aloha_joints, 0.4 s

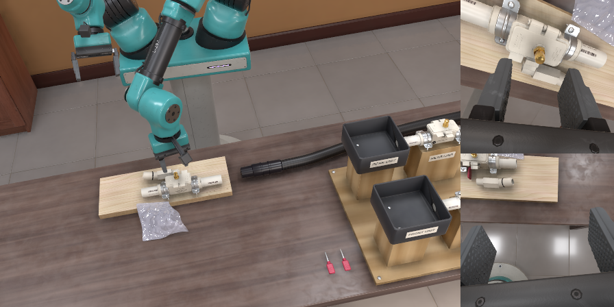R joints -9 7 128 93 -19 62, 489 -211 309, 70 3 -71, 22 -96 18, 94. L joints -26 57 84 -25 48 -121, 688 -36 130, 4 -2 -100, 26 -97 3, 48. Camera 1591 114 1085, -69 0 -73, 10 99 -9
[-0.450, 1.002, 1.465, -0.436, 0.835, -2.113, 0.51, -0.155, 0.129, 2.226, 1.628, -0.330, 1.088, 1.00]

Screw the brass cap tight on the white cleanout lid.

[-0.458, 0.830, 1.795, -0.774, 0.500, -1.782, 0.80, -0.155, 0.129, 2.226, 1.628, -0.330, 1.089, 1.00]
